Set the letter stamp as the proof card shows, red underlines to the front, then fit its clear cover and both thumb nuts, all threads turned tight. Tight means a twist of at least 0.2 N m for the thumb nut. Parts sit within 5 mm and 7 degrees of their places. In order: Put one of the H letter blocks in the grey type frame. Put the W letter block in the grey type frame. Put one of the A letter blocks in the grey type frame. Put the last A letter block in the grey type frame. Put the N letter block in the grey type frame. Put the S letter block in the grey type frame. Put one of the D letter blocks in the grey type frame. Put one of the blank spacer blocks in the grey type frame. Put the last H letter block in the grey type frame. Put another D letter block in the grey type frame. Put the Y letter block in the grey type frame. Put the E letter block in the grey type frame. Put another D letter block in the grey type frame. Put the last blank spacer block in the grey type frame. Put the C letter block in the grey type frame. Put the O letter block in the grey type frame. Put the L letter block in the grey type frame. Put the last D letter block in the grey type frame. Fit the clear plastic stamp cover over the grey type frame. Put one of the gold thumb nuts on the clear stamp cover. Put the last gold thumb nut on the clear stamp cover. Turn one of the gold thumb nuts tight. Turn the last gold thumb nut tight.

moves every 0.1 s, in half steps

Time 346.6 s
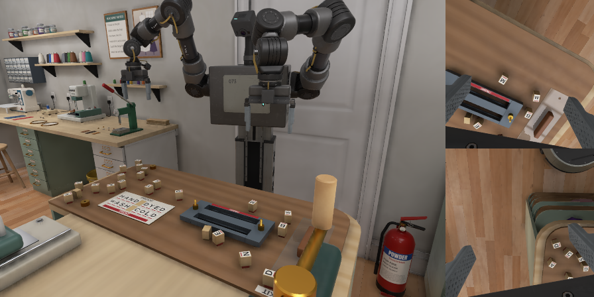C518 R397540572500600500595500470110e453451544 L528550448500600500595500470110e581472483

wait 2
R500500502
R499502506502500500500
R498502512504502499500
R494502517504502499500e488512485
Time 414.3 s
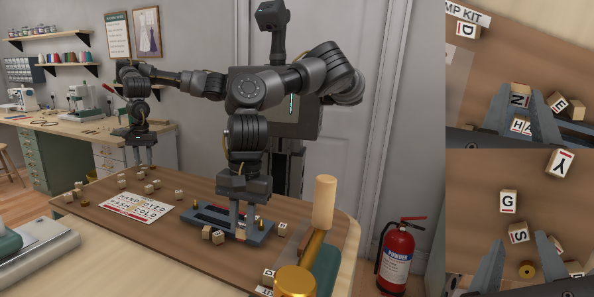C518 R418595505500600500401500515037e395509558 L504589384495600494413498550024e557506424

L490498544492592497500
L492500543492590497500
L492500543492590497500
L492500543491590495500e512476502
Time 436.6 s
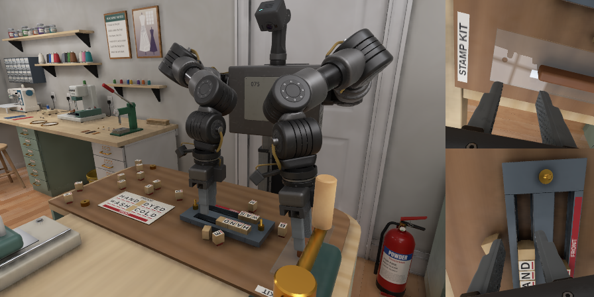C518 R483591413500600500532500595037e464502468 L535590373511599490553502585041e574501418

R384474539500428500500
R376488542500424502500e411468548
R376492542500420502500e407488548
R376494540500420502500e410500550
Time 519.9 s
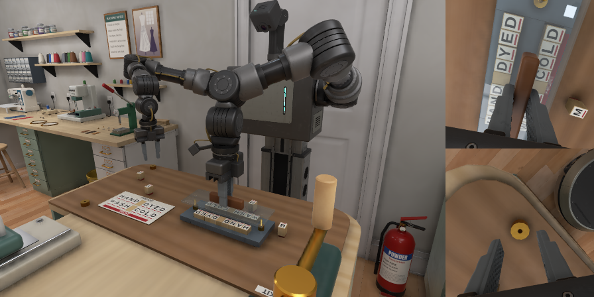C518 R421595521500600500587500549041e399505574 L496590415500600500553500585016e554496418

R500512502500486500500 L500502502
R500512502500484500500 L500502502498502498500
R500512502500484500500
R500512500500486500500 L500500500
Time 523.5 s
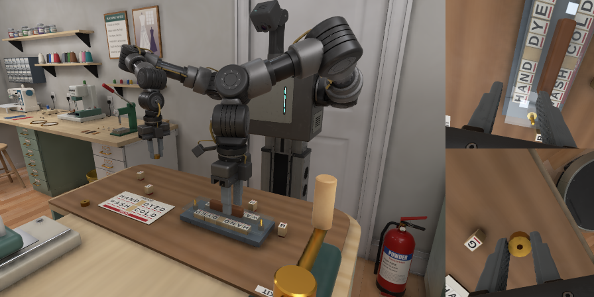C518 R430588506500600500579500561025e402496555 L500586403500600499554500584041e557494417

R566492387500506500500 L522518433
R566494387500508500500 L513514458
R566496389498508500500e553488380 L506508483
R566498389498506500500e560492387
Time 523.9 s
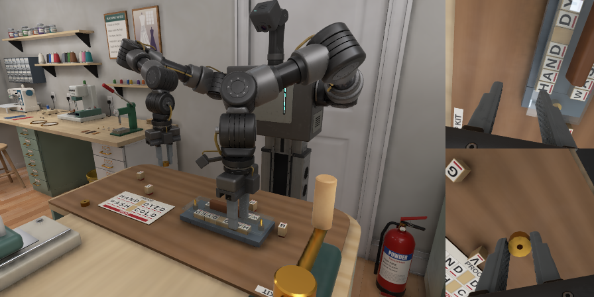C518 R445587480500600500582500557025e411493528 L503590393500600500554500584041e558497415

R566500389498506500500e565498395
R566502387500506500500e569506398
R566502387498508500500e574508404
R566504387498508500500e581512407
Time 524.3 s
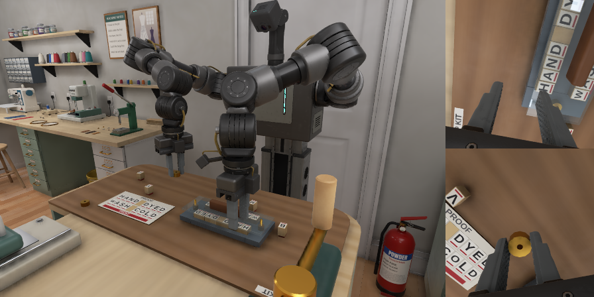C518 R459588457500600501585500552025e426494507 L503590392500600499554500584041e558497415

R566506387498506500500e587516412
R562506389498506500500e592520419
R558510400498506500500e590522430
R547512415498506500500
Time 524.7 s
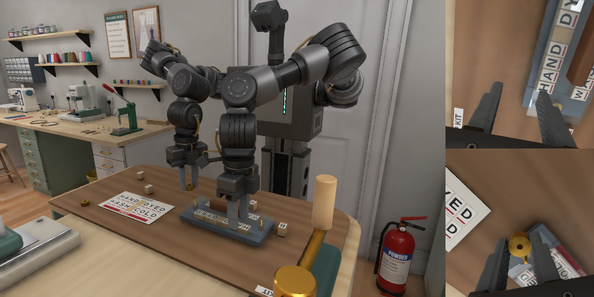C518 R471589436500600501587500549025e444498490 L503590392500600499554500584041e558498415

R533512441
R519508463498502500500
R506504483
hold
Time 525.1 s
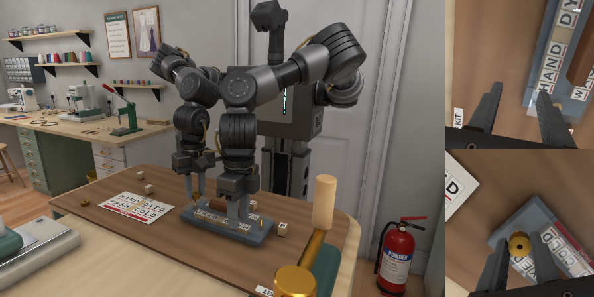C518 R475591429500600500588500548025e453501484 L503590393500600499554500584041e558497415

hold
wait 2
R500500500
R500504500
R500508500
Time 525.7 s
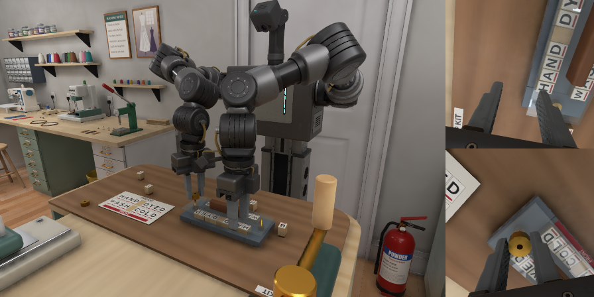C518 R475591429500600500588500548025e453501484 L503590393500600499554500584041e558497415

R500508500
R500508500
R500508500
R500510500
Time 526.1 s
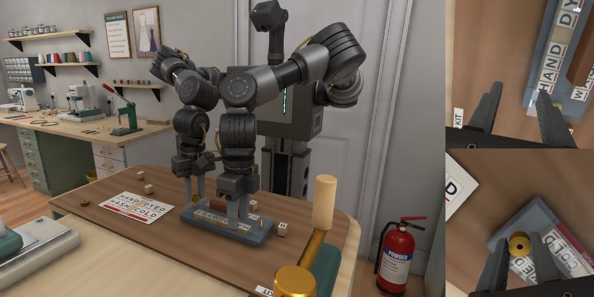C518 R475593429500600500588500548025e453503483 L503590393500600499554500584041e558497415

hold
R500504502500500500515
hold
hold
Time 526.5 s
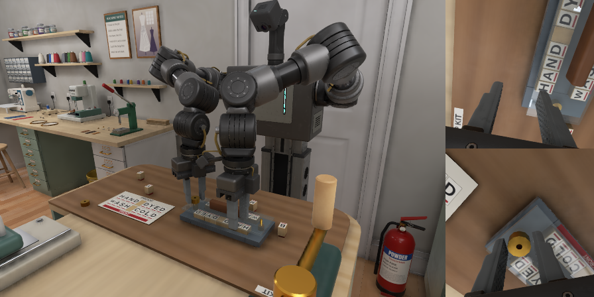C518 R475594429500600500588500548031e453503483 L503590393500600499554500584041e558497415

R500500500
hold
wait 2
R500492500
R500482500
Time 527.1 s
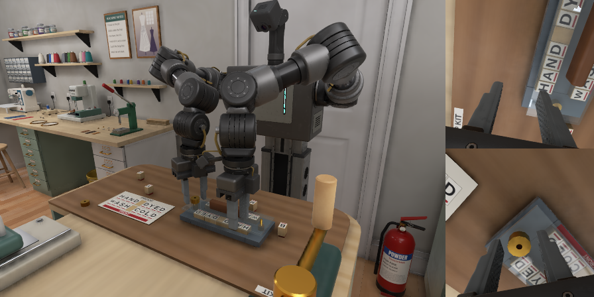C518 R475594429500600500588500548040e453503483 L503590393500600499554500584041e558497415

R500472500
R500468500
R500472500
R500482502
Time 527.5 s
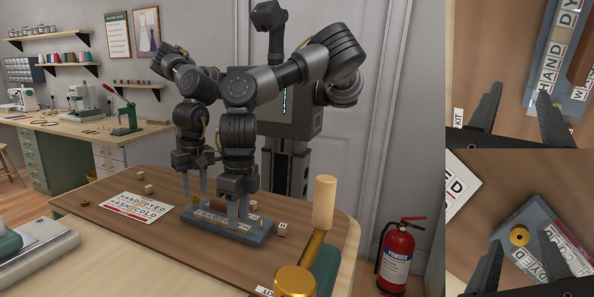C518 R475588429500600500588500548040e453500484 L503590393500600499554500584041e558497415

R500490502
R500496500
hold
hold
hold
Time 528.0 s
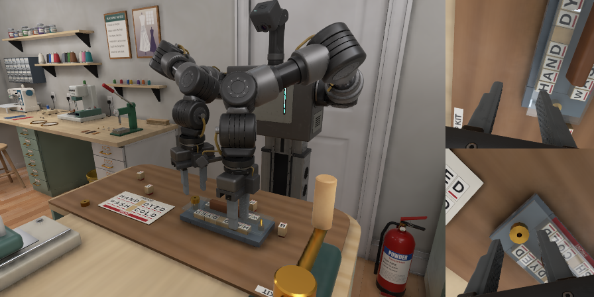C518 R475587429500600500588500548040e453499484 L503590393500600499554500584041e558497415

B500500504
B500500517
B500500535
R506500497 L506500497 B500500553
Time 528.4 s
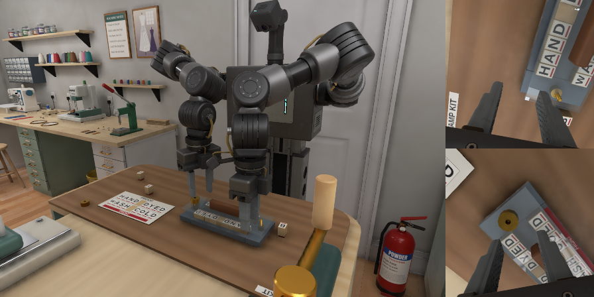C518 R482587424500600500585500553040e456499480 L513590390501600499548500588041e564497415

L510500497 B500500563
B500500568
B500500565
R498498502 L498498502 B500500557
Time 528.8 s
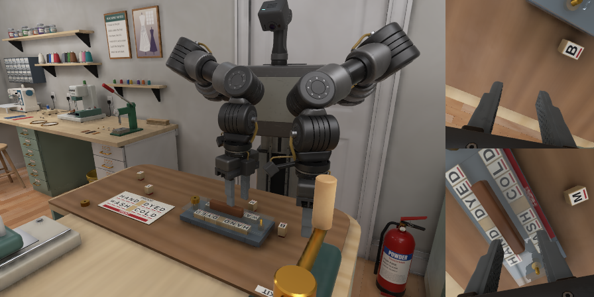C518 R507587412500600500573500568040e470499463 L544590384500600500531500595041e588497419

R496498502500500500500 B500500543
B500500524
R496500501 L496500501
R494500501 L492500501500500500500
